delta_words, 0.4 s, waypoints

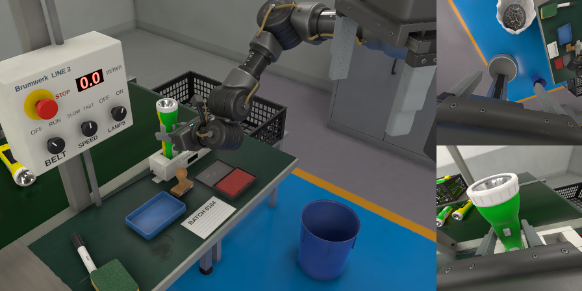R -136 609 902, -72 35 60, 64 0 77, 51. L 157 203 375, 0 100 0, -23 0 97, 110. Camera 731, 0 59 81, 100 0 0

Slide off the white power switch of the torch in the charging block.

R right 2 near 2 tipaway 0 open 9 L right 0
